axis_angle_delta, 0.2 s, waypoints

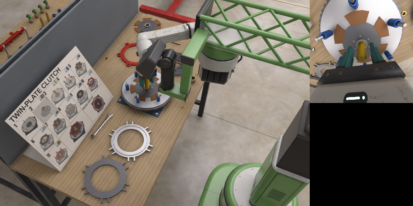R 679 -123 91, 0 0 -100, -48 -88 0, 50. Base. Camera 205 811 1250, 26 -56 -79, -91 -42 0

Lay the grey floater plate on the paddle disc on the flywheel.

position: 0.0 0.3 4.9; rotation: -0.03 0.00 1.00 2.0
